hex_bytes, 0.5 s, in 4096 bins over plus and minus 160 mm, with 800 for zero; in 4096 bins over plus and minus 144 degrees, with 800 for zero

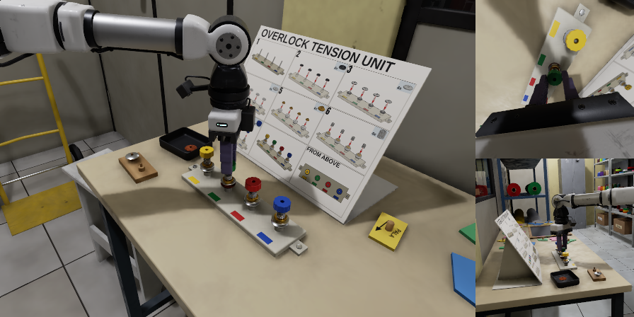R -8 339 519, 1 100 0, 17 0 99, 28. Camera 417, 1 54 84, 100 -3 0

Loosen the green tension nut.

7FF8067F17FE80648ECEB
